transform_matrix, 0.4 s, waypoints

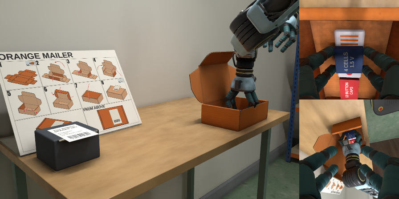R 394 -266 1052, 16 47 -87, -95 31 0, 39, tips 19 -27 131, 19 28 131, -19 27 131, -19 -28 131. L 440 -105 813, 5 -1 -100, -100 1 -5, 44, tips 19 29 131, 19 -31 131, -19 -30 131, -19 30 131. Base. Camera -28 841 1057, 70 -69 -19, -70 -71 -1
right matrix: -0.267 -0.951 0.155 0.394 -0.824 0.309 0.475 -0.266 -0.500 -0.001 -0.866 1.052; gripper: 0.039; thumb: 0.019 -0.027 0.131; index: 0.019 0.028 0.131; middle: -0.019 0.027 0.131; ring: -0.019 -0.028 0.131
left matrix: -0.011 -0.999 0.052 0.440 -1.000 0.011 -0.005 -0.105 0.005 -0.052 -0.999 0.813; gripper: 0.044; thumb: 0.019 0.029 0.131; index: 0.019 -0.031 0.131; middle: -0.019 -0.030 0.131; ring: -0.019 0.030 0.131
base: 0.000 0.000 0.000

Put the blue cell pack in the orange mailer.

left matrix: -0.008 -0.999 0.052 0.440 -1.000 0.007 -0.005 -0.105 0.004 -0.052 -0.999 0.813; gripper: 0.060; thumb: 0.019 0.038 0.131; index: 0.019 -0.039 0.131; middle: -0.019 -0.039 0.131; ring: -0.019 0.039 0.131
